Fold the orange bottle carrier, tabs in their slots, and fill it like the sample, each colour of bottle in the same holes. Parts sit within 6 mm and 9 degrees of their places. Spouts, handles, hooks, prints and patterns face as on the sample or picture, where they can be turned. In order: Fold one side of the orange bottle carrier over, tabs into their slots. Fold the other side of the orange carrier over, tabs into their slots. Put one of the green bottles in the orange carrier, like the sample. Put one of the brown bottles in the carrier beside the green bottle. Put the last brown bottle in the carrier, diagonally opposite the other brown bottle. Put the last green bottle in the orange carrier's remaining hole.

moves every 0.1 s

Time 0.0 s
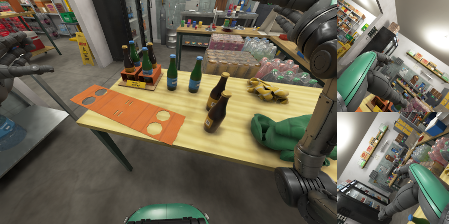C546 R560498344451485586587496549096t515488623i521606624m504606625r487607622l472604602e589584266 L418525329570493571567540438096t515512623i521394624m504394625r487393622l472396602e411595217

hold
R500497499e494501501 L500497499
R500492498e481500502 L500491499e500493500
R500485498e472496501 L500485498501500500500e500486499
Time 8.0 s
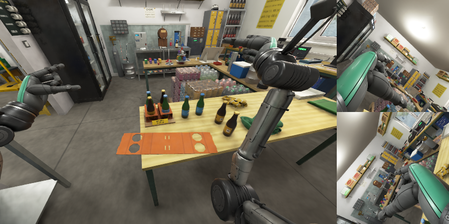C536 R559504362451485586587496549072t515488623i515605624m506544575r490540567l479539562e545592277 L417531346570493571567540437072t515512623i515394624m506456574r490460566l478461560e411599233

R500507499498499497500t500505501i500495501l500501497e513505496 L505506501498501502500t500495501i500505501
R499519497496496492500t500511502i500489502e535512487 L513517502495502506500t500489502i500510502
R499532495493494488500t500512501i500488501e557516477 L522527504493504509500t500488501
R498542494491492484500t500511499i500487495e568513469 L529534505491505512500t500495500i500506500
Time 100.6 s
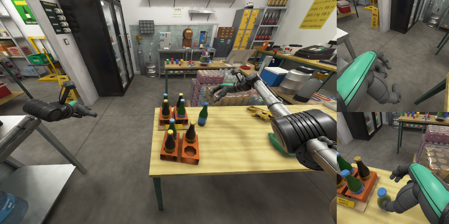C536 R573586406442582500501500600057t515510625i524583625m506583625r490541566l479539559e583549300 L408583365542577549576500435025t517481606i517425607m506456574r490460566l479461559e385574247

hold
hold
R500500500
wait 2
R494509500t500502500i500497500m500498500
R489519500t500505500i500495500m500495500
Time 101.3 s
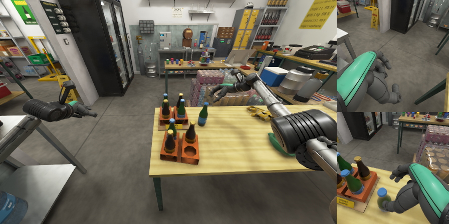C536 R572587406443582500501500600057t515511625i524582625m506583625r490541566l479539559e583550300 L408583365542577549576500435025t517481606i517425607m506456574r490460566l479461559e385574247

R487525500i500495500
R488524500t500504500i500495500m500495500
R489522500t500504500i500495500m500495500
R491518499t500504500i500495500m500495500
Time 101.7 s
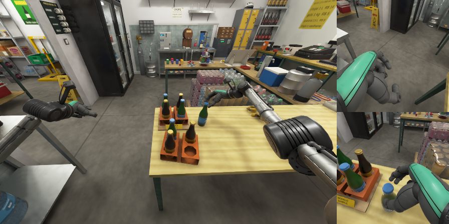C536 R566598406443582500501500600044t515516625i524575625m506576625r490541566l479539559e580554300 L408583365542577549576500435025t517481606i517425607m506456574r490460566l479461559e385574247

R493514499t500504500i500495500m501496500
R495510500t500504500i500495500m501496500
R497505500t500505500i500495500m500496500
Rt500505500i500495500m500495500
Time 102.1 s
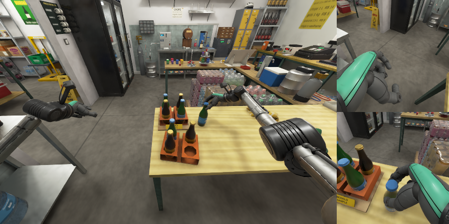C536 R564602406443582500501500600034t515521625i524569625m507571625r490541566l479539559e579556300 L408583365542577549576500435025t517481606i517425607m506456574r490460566l479461559e385574247

Rt500505500i500495500m500501500
Rt500505500i500495500
Rt500505500i499495500
Rt500503500i499500500
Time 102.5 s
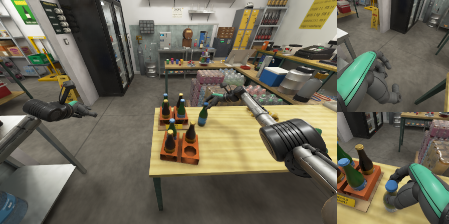C536 R564602406443582500501500600027t515526625i524565626m507572625r490541566l479539559e579556299 L408583365542577549576500435025t517481606i517425607m506456574r490460566l479461559e385574247

Rt501510497i499494498m500495499r500500499l500500499
Rt502520493i498489496m499490497r500500497l500500497
Rt502526490i498484495m499487496l501500497
Rr500500497
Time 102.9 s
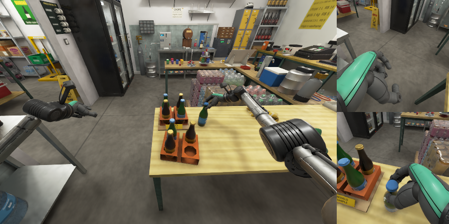C536 R564602406443582500501500600022t515529624i524564625m506569624r490540563l479539557e579556299 L408583365542577549576500435025t517481606i517425607m506456574r490460566l479461559e385574247

Rt503523492r500500497l501501497
hold
R501498500r500500497l500500498
R501490500500501500500r499500497l500500498
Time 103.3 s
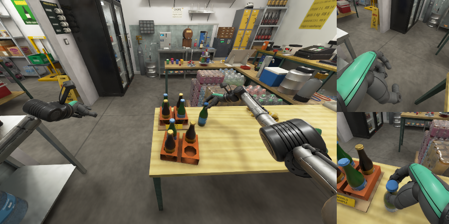C536 R564602406443582500501500600022t515529624i524563625m506569624r491540560l479540554e579556299 L408583365542577549576500435025t517481606i517425607m506456574r490460566l479461559e385574247

R501480500500503500500
R500467499501507500500t504527490i497485495m500488496r500501498l500501498e522508487
R500459495501511500500t505530488i497483494m500486495r500501498
R498461483500512500500t506533486i497481493m500484494l500501499
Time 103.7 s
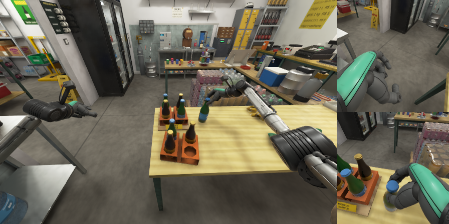C536 R564591406443582506511500599021t513530624i524563625m506569625r490541557l479540552e587560294 L408583365542577549576500435025t517481606i517425607m506456574r490460566l479461559e385574247

R496468473500513500500r500501499l500501499
R494477464500514500500
R492487455500514501500t507533485r500502499
R491494449500515501500
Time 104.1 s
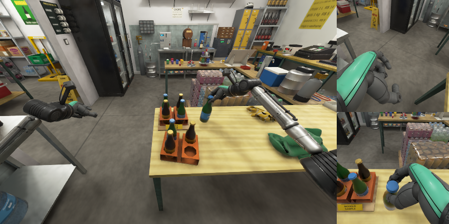C536 R562582391446582518531500595021t513530624i525562625m507569625r490542556l478541551e602566279 L408584365542577549576500435025t517481606i517425607m506456574r490460566l479461559e385574247

R491496447500515501500
R491496447500515500500
R491497447500515500500
R491497447500516500500e519494472
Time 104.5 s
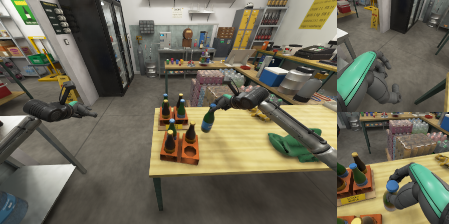C536 R559582372451582529550500587021t514530624i525563625m507569625r490543556l478541551e613568263 L408584365542577549576500435025t517481606i517425607m506456574r490460566l479461559e385574247

R491497447500516500500e516492476
R488497449500515500500e509497483
R483497452499515500500e499506494
R474498460499516500500t508533486m498484493e485520510
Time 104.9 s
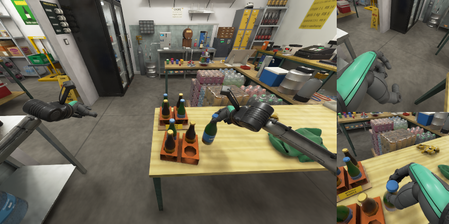C536 R553582348460582541571500571021t514530624i525563625m507569625r490543556l478541551e617567256 L408583365542577549576500435025t517481606i517425607m506456574r490460566l479461559e385574247

R463498473500515500500e467532528
R458499486500514500500e455533538
R460500494499512500500
R467502498500510500500
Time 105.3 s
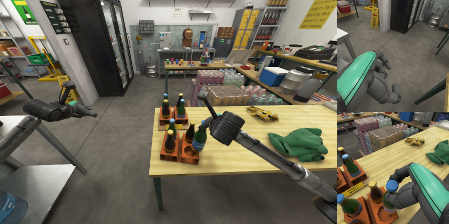C536 R537582340469582548584500555021t516530624i525563626m505568624r490543556l478541551e601579269 L408583365541577549576500435025t517481606i517425607m506456574r490460566l479461559e386574247

R476507498500508500500
R486507498500505500500
R494503499500502500500
hold
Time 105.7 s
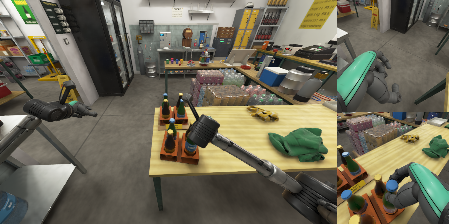C536 R530585340473582551588500547021t516530624i525563626m505568624r490543556l478541551e592583274 L408583365542577549576500435025t517481606i517425607m506456574r490460566l479461559e385574247

hold
R501498499t505533486i496481492
hold
R501500499
R502501500
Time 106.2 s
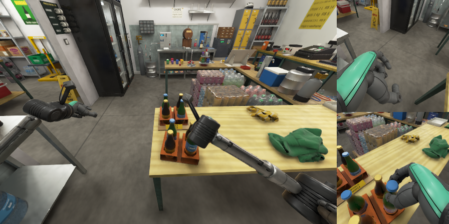C536 R530586340473582551588500548021t516530624i524563625m505568624r490543556l478541551e592583273 L408583365542577549576500435025t517481606i517425607m506456574r490460566l479461559e385574247

R502502500
R502502499
R501501499
R501500499
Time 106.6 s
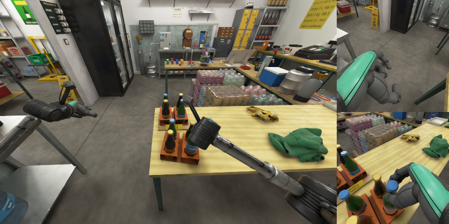C536 R531587340473582551588500548021t516529624i524563625m505568624r490543556l478541551e593583272 L408583365542577549576500435025t517481606i517425607m506456574r490460566l479461559e385574247

hold
hold
Rt504533486
hold
